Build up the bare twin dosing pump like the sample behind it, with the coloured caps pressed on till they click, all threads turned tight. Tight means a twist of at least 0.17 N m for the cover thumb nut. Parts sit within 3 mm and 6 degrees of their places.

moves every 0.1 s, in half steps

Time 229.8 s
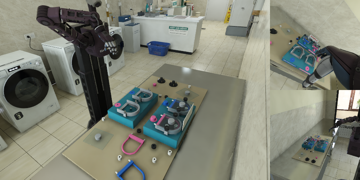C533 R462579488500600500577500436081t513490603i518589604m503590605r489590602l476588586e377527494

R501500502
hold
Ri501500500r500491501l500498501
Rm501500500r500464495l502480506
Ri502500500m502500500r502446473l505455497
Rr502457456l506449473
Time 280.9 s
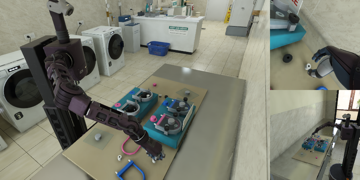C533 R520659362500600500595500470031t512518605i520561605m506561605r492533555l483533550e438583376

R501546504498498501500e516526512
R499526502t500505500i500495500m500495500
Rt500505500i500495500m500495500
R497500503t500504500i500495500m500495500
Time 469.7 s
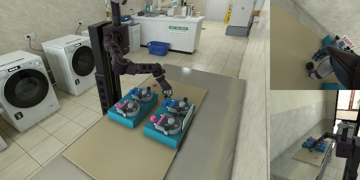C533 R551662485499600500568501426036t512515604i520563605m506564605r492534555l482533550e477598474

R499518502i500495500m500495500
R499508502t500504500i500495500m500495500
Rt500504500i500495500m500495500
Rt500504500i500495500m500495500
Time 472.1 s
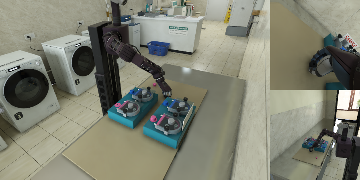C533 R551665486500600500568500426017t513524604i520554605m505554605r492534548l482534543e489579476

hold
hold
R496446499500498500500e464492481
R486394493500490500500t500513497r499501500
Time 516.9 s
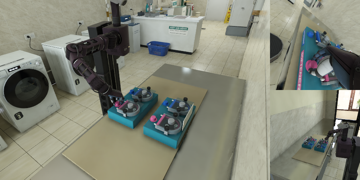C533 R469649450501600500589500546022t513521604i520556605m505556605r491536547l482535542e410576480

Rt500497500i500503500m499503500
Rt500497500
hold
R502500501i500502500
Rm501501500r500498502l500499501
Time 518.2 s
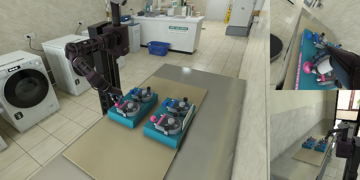C533 R469645449500600500589500546008t513528604i520550606m505549605r491534555l482533550e409575481

Rt500502500i500498500m500499500l500499500
Rt501508497i499494498m500495498r500500499l500500499
Rt502517493i498490497m499491496r500500497l500500498
Rt500501500i500499500m500499500r501500500l501500500
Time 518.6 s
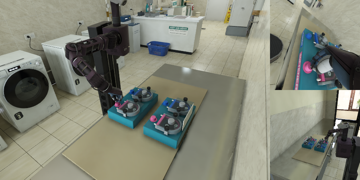C533 R470645449500600500589500546000t513537602i519544604m505544603r491534554l482533549e409575481

Rt500500501i501500500m500501500r500500498l501501498
Rt499493503i501503501m501504502r500500502l500500502
hold
Rl500500502
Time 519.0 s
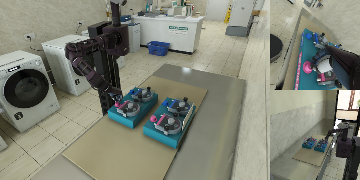C533 R470645449500600500589500546002t513533604i520547605m505547605r492534555l482533550e409575481

hold
hold
R501502502
R501508502
R501514502
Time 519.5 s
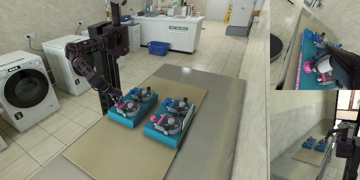C533 R469646449500600500589500546004t512531605i520548605m506547605r492534555l482533550e409575480

R502516501
R502522501
R502526499502500501500
R502528499
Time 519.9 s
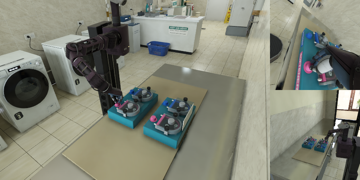C533 R469646450500600500589500546004t512530605i520547605m506547605r492534555l482533550e410575480

Rt501501499
Rt501501500
R500528500m500501501
R500528500
R500526500t502502500i501501501
R500514500
R500500500t502495500i501508501m499509501
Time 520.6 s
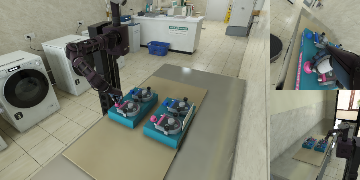C533 R470646450500600500589500546004t512530604i520547605m505547605r492534555l482533550e410576480

R501494502t502487500i502516500m499517500
R501492504t500486500i501518500m499518500
R502492506t499492500i499510499m500510499
Ri499501500m501500500
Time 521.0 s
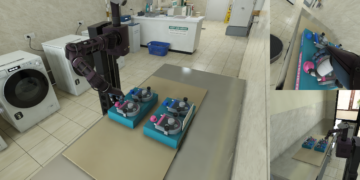C533 R469645450500600501589500546034t513518604i521564605m505564605r492534555l482533550e409575481

R502498501i499497500m501496500
hold
hold
R502502501i500499500
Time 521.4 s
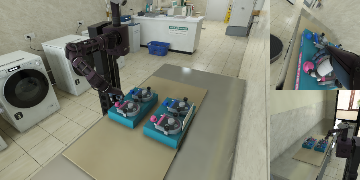C533 R469645449500600501589500546031t513518604i520561605m506561605r492534555l482533550e409575480

R501516504
R501530504
R501526502t500501500
hold
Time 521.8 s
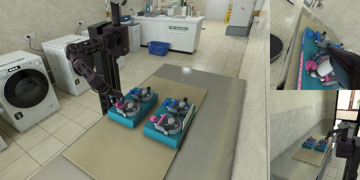C533 R469649450500600501589500546030t513518605i520560605m506561605r492534555l482533550e410576480

hold
Rt500505500i500495500m500495500
hold
Rt500505500i500495500m500495500
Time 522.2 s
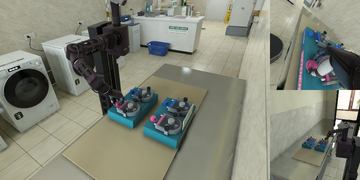C533 R469649450500600501589500546024t513521605i520557605m506558605r492534555l482533550e410576480

Rt500501500i500499500m500499500
Rt500503499i499499499m500499499r500500499l500500499
Rr500500498l500500498
hold
Rr500500498
R502498501
R502496501
R502492501
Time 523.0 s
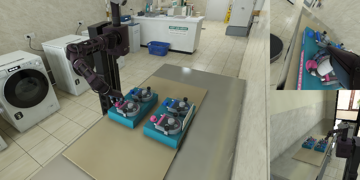C533 R469649450500600501589500546023t513521604i520557605m506558605r492534553l482533548e410576480

R502490501
R502490501
Ri500498500l501500499
R501496502t499502500
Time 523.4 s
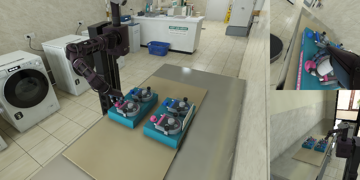C533 R469648449500600501589500546022t513522604i520557605m506557605r492534553l482533548e410576480

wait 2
Rt500502499m500499500
Rt500501500i500499500
Rt500499500i500501500m500500499
Rt500498500i500502500m500502500
Rt500497500i500503500m500503500
hold
Rr500500501l500500501
Rr500500502
Rl500500501
R501470504t500488500i500511500m500512500r500500502l500500502
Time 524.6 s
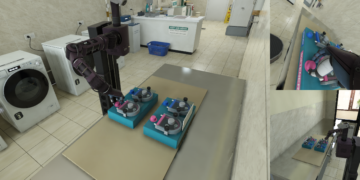C533 R469647449500600501589500546028t513519604i520560605m506560605r492534554l482533548e410576480

R499420504t500476500i500523500m500524500
R487384512t500473499i500525500m500527501
R469376523m500519500
R446388537i500508498
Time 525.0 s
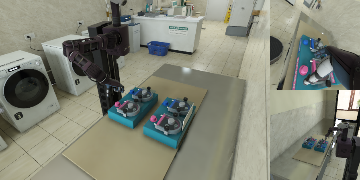C533 R466628451500600500589500546081t512492604i520586605m506587606r492534555l482533550e403571485

R424406549e440454568
R419426553e446440575
R428442548i500501500e457448570
R452462536e473470547
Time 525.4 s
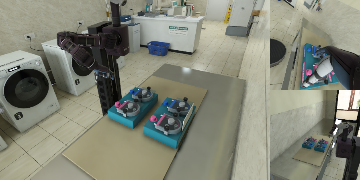C533 R451612461500600500589500546081t513490603i520589604m506590605r492534555l482533550e392561500

R479484516
hold
hold
hold
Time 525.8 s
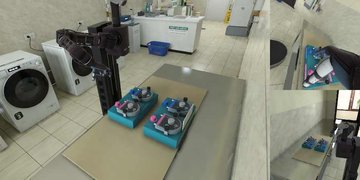C533 R448610463500600501589500546081t513490603i520589604m506590605r492534555l482533550e391560502

hold
hold
hold
R502500501
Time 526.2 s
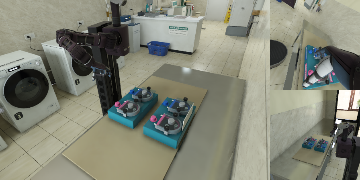C533 R448610463500600501589500546081t513490603i520589604m506590605r492534555l482533550e391560502

hold
hold
hold
hold
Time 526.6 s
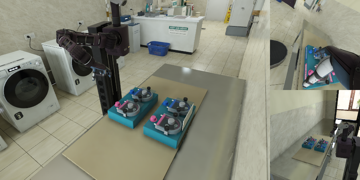C533 R448610463500600501589500546081t513490603i520589604m506590605r492534555l482533550e391560502

hold
hold
hold
hold
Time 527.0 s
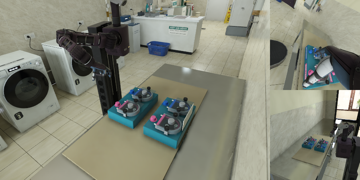C533 R448610463500600501589500546081t513490603i520589604m506590605r492534555l482533550e391560502

done
